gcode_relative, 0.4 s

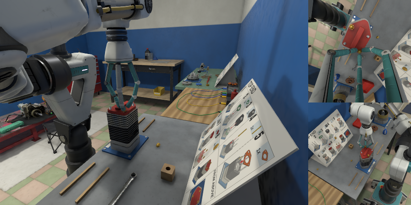R 325 -45 194, 0 0 -100, 100 -5 0, 16, tips 0 -15 199, 13 7 199, -13 7 199. Camera 611 -451 392, -37 86 -36, 92 39 -2

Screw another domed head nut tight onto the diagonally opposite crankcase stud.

G91 G1 X0.0 Y-0.8 Z-5.6 A-0.1 B-0.2 C46.4 S16.6
